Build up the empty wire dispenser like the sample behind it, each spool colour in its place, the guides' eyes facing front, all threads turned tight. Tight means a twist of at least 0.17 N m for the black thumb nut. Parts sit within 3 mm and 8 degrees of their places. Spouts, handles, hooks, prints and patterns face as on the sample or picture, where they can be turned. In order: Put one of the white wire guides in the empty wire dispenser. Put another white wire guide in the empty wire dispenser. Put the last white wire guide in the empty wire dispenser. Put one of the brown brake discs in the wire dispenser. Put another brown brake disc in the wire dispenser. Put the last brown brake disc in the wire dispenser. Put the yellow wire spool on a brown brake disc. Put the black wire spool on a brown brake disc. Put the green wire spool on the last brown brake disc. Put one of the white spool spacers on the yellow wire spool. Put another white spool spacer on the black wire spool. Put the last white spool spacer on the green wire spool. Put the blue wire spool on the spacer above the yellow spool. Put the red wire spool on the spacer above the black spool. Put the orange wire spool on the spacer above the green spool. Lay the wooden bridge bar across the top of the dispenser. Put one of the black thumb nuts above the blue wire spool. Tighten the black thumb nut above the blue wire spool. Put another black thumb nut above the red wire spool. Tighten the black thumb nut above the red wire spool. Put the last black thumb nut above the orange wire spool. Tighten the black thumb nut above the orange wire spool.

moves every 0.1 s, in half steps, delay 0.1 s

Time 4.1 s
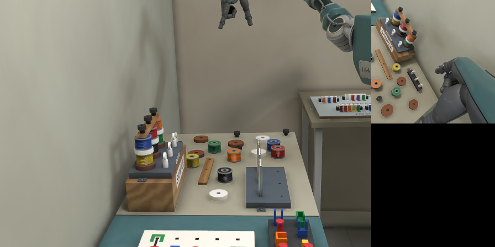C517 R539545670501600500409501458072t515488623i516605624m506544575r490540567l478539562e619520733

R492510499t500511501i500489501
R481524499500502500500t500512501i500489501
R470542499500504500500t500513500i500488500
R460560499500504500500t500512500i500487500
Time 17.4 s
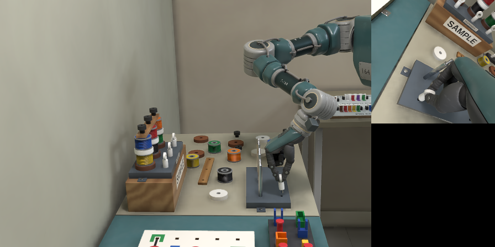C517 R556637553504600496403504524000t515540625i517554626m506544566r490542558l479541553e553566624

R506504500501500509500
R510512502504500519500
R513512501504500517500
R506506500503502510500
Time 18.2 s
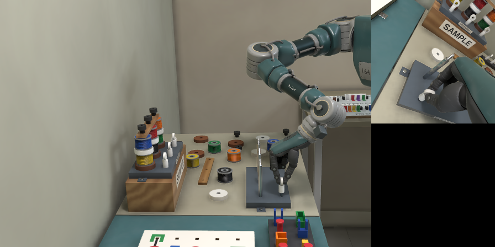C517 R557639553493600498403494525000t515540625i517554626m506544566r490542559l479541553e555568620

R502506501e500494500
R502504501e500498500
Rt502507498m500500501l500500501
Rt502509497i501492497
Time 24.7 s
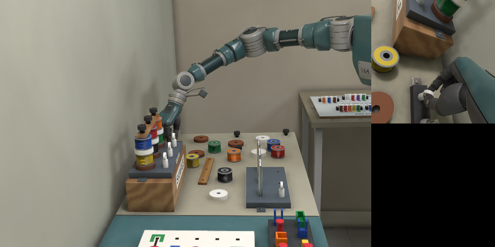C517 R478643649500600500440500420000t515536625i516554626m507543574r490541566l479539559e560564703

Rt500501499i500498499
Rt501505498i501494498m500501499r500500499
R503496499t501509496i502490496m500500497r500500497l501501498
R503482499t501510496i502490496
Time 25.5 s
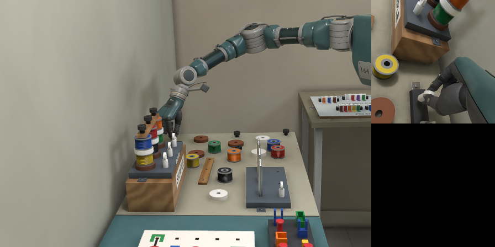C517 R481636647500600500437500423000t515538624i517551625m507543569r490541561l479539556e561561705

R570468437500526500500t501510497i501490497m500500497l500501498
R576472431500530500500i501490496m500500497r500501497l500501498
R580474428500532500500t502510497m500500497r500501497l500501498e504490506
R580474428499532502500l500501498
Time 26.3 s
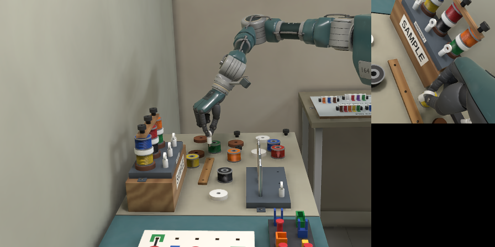C517 R512625618498600500410498456000t515538624i517551625m507544564r490542556l478542551e561554706

R581478424498532499500e459488428
R583480425500532500500
R584484423499532502500
R585492424500534500500
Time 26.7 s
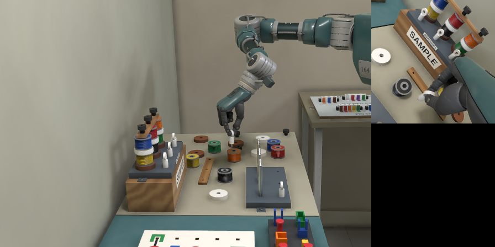C517 R529620602497600500402497478000t515538624i517551625m507544563r490542556l478542551e553552691

R583494425500534500500e468498372
R583504425500532500500e478496363
R582514427499532502500e489510363
R576534431500530500500e499534371
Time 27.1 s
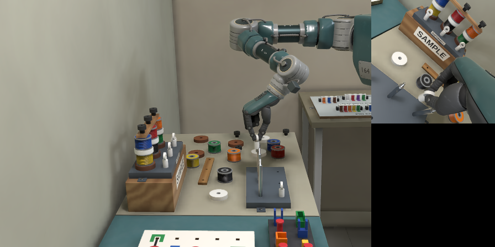C517 R546620586496600500400496502000t515538624i517551625m507544563r490542556l478542551e546552665

R566550440500526500500
R546560458500518500500e512540419
R529560475500510500500t502509497i501493497m500501499r500501499e512532447
R515552489500506500500t502508498i501494498e510528469
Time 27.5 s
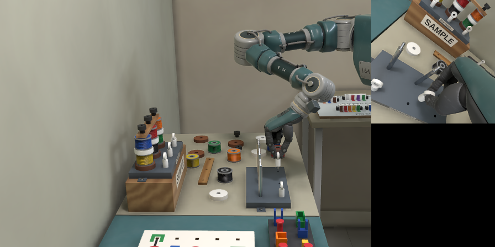C517 R558631575496600501402496519000t515538624i517551625m507544563r490542556l478542551e547560641

R508538495t502504499i500497499m499500500r500501500e504524489
R503520497m500499502r500500502l501499501e501510496
R503508499m500499503r500499502l501499502
Rr500499502
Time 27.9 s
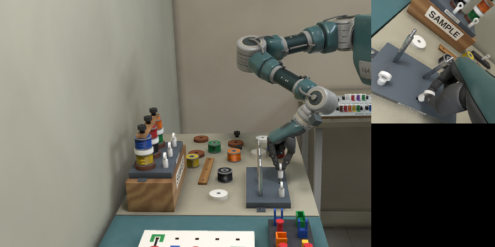C517 R559638574496600501402496521000t515538624i517552625m506544564r490543557l478541552e548565637

hold
hold
R500502500497500501500
R500504500
R500506500
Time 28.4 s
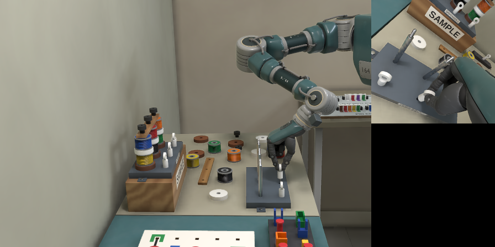C517 R559638574496600500402496521000t515538624i517552625m507544565r490542558l479541553e548565637

R503506499499500502500m500500501r500500501l500500501
R503508499
R503510499
hold
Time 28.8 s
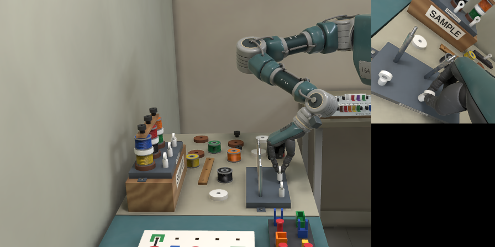C517 R559640574495600499402495521000t515538624i517552625m507544566r490542559l478541554e548566637

hold
Rt501505498i501494498
Rt501506498i501493498r500500499l500500499
Rt502508498i502491497m500500498r499500498
R503506499t501507498i501493497l500501498
R503512499t501508497i501492497m500501498r500501498
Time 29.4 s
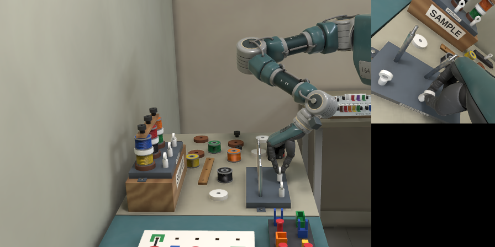C517 R559640574495600499402495521000t515538624i517551625m507544566r490542558l478541553e548566637

R502516501t502510497i501492497m500501498
R502518501i502490496l501500499
R503520499t502510497r500500499
R504520500
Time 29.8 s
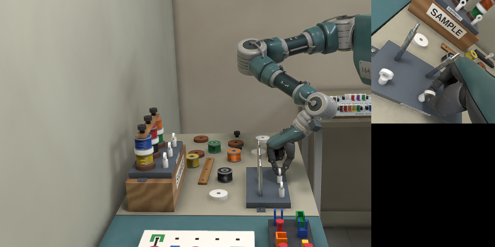C517 R559642574495600499402495521000t515539624i517551625m507545563r490543557l478542552e549568637

R504510500
R504504500t502505498i500495498m500499501
R503502499m500499502r500500502l500500501
hold
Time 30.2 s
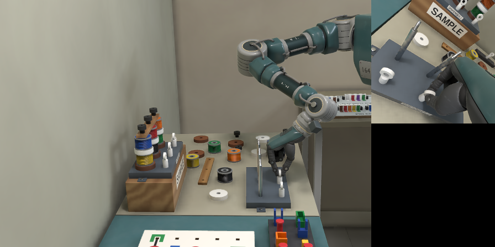C517 R559643574495600499402495521000t515539624i517551625m507545563r490543556l478542551e549568637

Rt502508498i501493498l500499502
R504502500i501492497l500500501
Rt503510497i502491496m500500499r500500499l501500500
R504502500500504500500
R504502500500510500500i502490497m500501498r499500498l500500498
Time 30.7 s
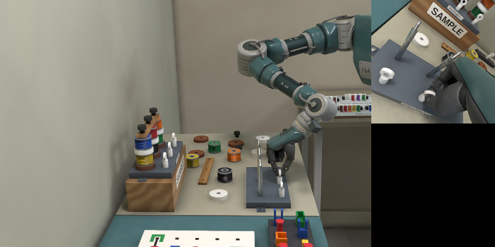C517 R559643574495600499402495521000t515538624i517551625m507544565r490543558l478541553e549568637

R503502499500512500500
R503502499500510500500
R503502499500506500500
hold
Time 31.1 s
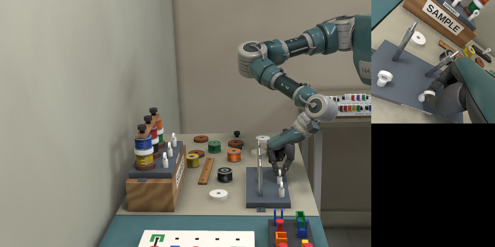C517 R559643574495600500404495527000t515538624i518551626m507545563r489542556l478541551e549569636

hold
Rt502506498i500494497
R503500499t500501500i500499500
R503498499t500499500i500501500
R504494500t501499500i501502500
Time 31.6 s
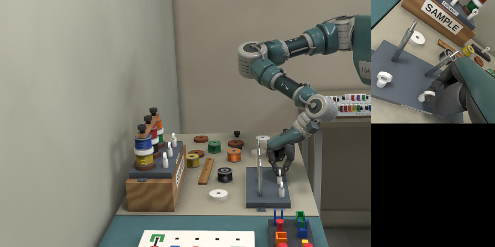C517 R559643574495600500404495528000t515538624i517551625m507545563r489542556l478541551e549570636

R504482500t501498500i500502500e498486499
R503464499t501498499i500505500e496472500
R503442499t500494499i498514500m500499503r500499502l500500501e496458500
R499428502500502500500t501488500i498518498m500500506r500499504l500499503e496432500
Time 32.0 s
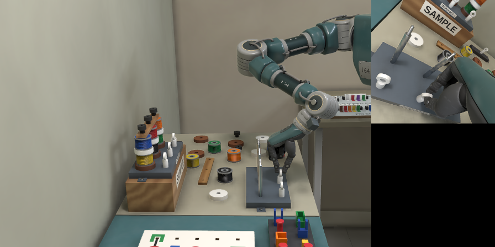C517 R559639574495600500404495529000t515533624i518552626m507545563r489542556l478541551e549567636

R487422516501508498500t500491501i498514499m500500506r501497505l501497504
R472426534501514498500t500497500i499506499m500500503r500499506l501498505
R453442555500522500500m500498505l501500503e496404548
R439456568500528500500t500502500r500501503l501500503e499406558
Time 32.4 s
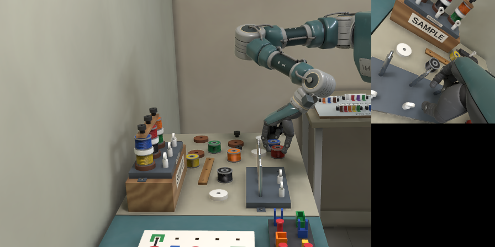C517 R556623578496600500406496534017t515524624i516568625m507545569r490540561l478539555e547555640

R432470576500532500500r500500502l500500503e497452578
R428488581501534498500m500500502r500500502l500500502e495492580
R427502583501534498500e497504578
R428506581500534500500r500500501l501500501e501506575
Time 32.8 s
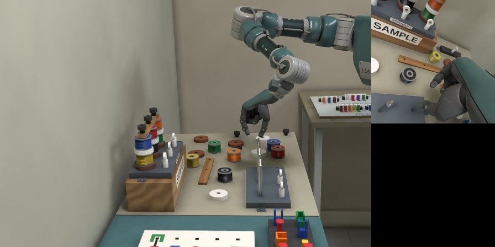C517 R541617594496600500416497554014t515526624i516568625m507543573r490540565l478539559e547542655

R430512580500532500500e504510568
R428514579500532500500e506512562
R428518579500534500500e507512554
R428518579500534500500
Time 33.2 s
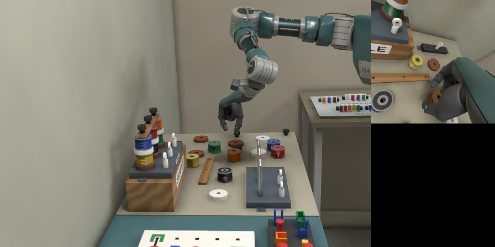C517 R525620611498600501431498573014t515526624i516568625m507543574r490540566l479539560e547544670

R430518580500532500500
R430520580500532500500
R430520580500532500500
R430520580500532500500e504516519
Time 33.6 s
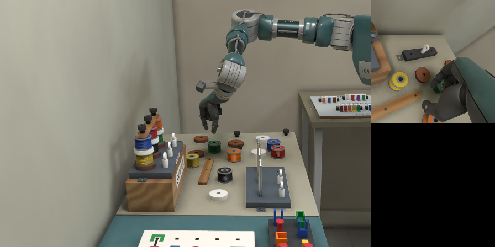C517 R510624629499600501451499587014t515526624i516568625m507543574r490540566l479539560e549548679

R429520578500532500500
R429520578497532501500
R433522577497532501500
R437520574500530500500
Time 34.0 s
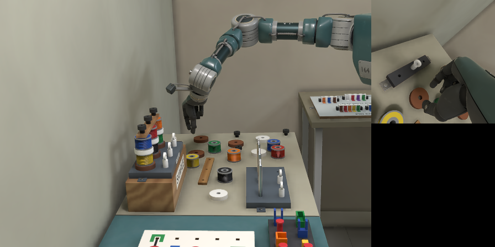C517 R494629646500600500473500596014t515526624i516568625m507543574r490540566l479539560e549551682

R446516563502526501500
R458516548500520500500
R476520527499512502500
R492522510
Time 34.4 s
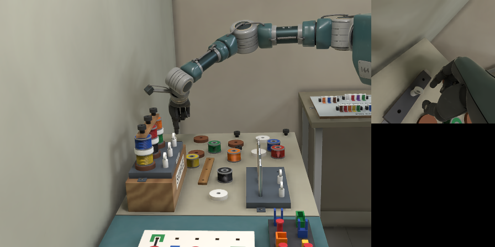C517 R482633660501600500492500600014t515526624i516568625m507543574r490540566l479539560e548557679

R501514503
hold
R503498499
hold
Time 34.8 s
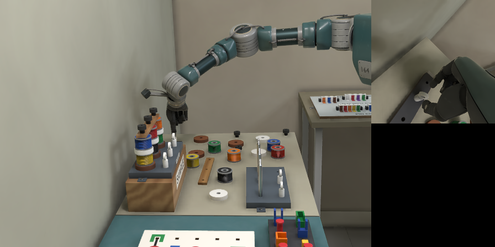C517 R480637661500600500494500600014t515526624i516568625m507543574r490540566l479539560e548559678

R503500497t500503500
R505512498t500505500i500497500
R504524500500502500500
R504528500t500504500
R504522500t500504500i500497500
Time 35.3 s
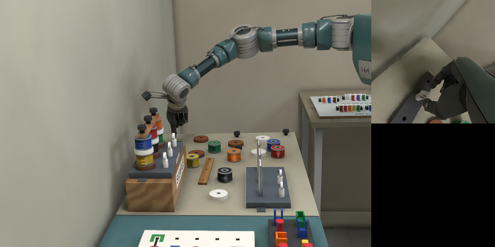C517 R480639661500600500495500600009t515530624i516566625m507543574r490540566l479539560e548561677

R504510500t500504500i500497500
R503502499t500504500i500497500
Rt500504500i500497500
Rt500504500i500497500
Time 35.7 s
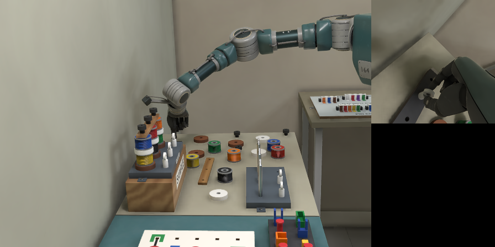C517 R480643661500600500495500600003t515535624i516563625m507543574r490540566l479539560e548562676

Rt499504500i500497500
Rt499504500i500496500
Rt499504500i500496500
Rt500504500i500496500
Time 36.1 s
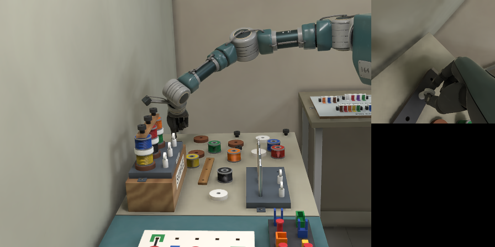C517 R480643661500600500495500600000t515539624i516559625m507543574r490540566l479539560e548563676

Ri500496500
R504486500t501504499i501497499l500500499
R504472500t501507497i501494497m500500497r500500497l500500498
R518466488500492500500l501500497e501476513
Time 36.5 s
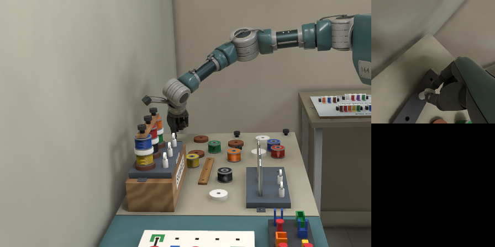C517 R481642661500600500495500600000t515541625i516557626m507543574r490540566l479539560e548562677

R539470472502484501500t501508497i501493498m500500497r500500497e504472523
R559474454502476501500m500500497r500500497l501501497e507472531
R572478442502468501500t501506499i501495499m500500497r500500497e511478532
R578480438502464501500i501494499m500500497
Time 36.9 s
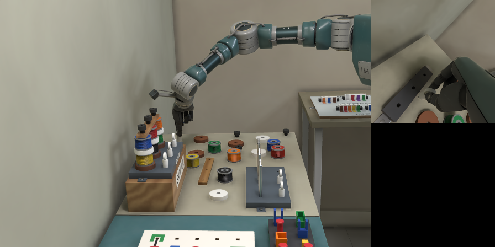C517 R487636656499600500485500599000t515542624i516556625m507543570r490540562l479539556e549556682

R581482435500464500500r500501498l500501499
R582482433500464500500t501507498i501493498m500501498l500501499e505482510
R584482434500464500500t501509497i501492497m500501498r500501498l500501498e502480501
R584482434502462501500m500501498r500501498
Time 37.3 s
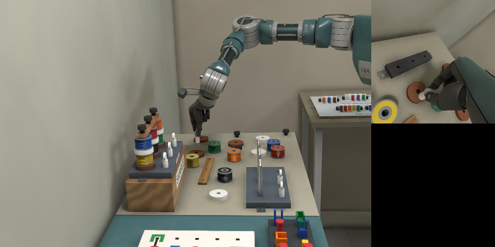C517 R504632642498600501459499591000t515542625i516556626m507543567r490541560l479540554e551552686

R583482436502462501500m500501498l500501498
R581482435500464500500t501510497i501491497m500500498r500501498
R582484433500464500500m500500498
R582484433500462500500t501506498i501495498e490488464
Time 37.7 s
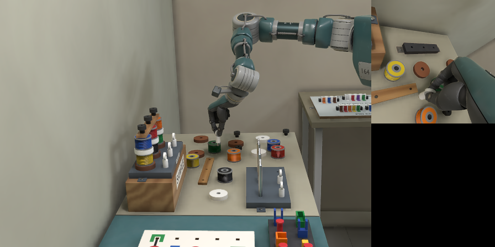C517 R521628629497600501436498576000t515543625i516556626m507545565r490542558l478542552e550550684

R584484434502462501500m500500501r499500501l500499501e489484457
R584484434502464501500e488490454
R584484434500464500500t501505498m500500502e490494449
R581488435500464500500r500500501l501500501e490494443
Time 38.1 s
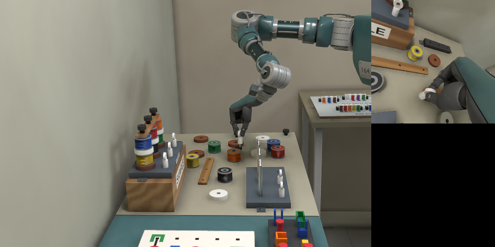C517 R538625615496600501417496556000t515543625i516557625m507545565r490542558l478541553e548547675

R581494435502464501500e491498430
R577512440502466501500e493512429
R568534447500470500500e496524432
R549550463500478500500e496532449
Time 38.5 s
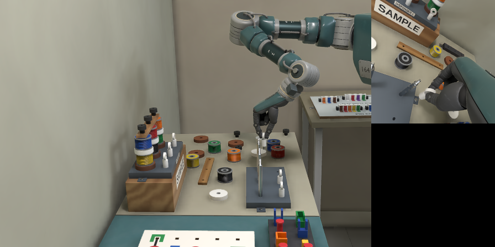C517 R555624601495600500405495532000t515542624i516556625m507545566r490542559l479541553e546547660

R530554477500486500500e500538461
R515550489
R506538496
R503520497
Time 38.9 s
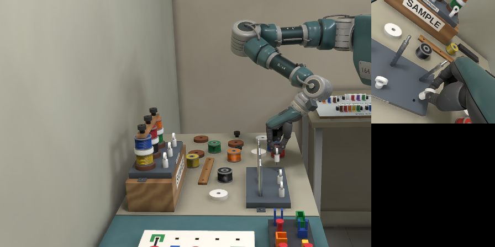C517 R562635596496600500402496521000t515542624i516556625m507545566r490542559l479541553e546555651

R503508499500498500500
hold
R502498501500500500500
hold
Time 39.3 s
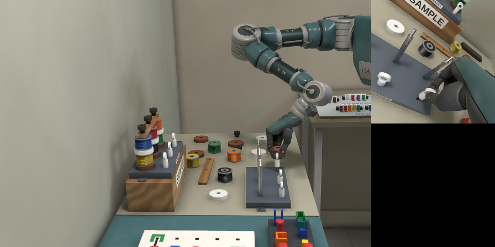C517 R562638595496600500402496520000t515542624i516556625m507545566r490542559l479541553e546557651

R503502497502504501500
R506506496504508501500
R506508496504508500500
R503508497
